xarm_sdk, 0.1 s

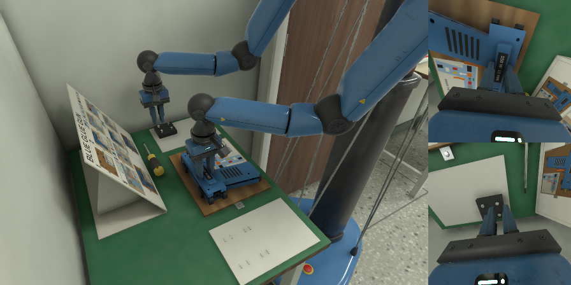R 545 -338 862, 0 0 -100, 99 11 0, 18. L 470 -30 844, 0 0 -100, 99 12 0, 25. Base. Camera 660 542 1432, -28 -73 -62, -93 37 -1
right.set_servo_cartesian([544.8, -337.9, 862.0, 180.0, -0.1, 96.2])
right.set_gripper_position(162)
left.set_servo_cartesian([469.9, -30.1, 844.2, -179.8, -0.3, 96.7])
left.set_gripper_position(226)
base.move(0.0, 0.0, 0.0)

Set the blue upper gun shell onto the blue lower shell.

right.set_servo_cartesian([544.8, -337.8, 862.1, 180.0, -0.1, 96.2])
left.set_servo_cartesian([469.4, -30.6, 836.7, -179.8, -0.2, 96.6])
left.set_gripper_position(108)
base.move(-0.1, 0.0, 0.0)
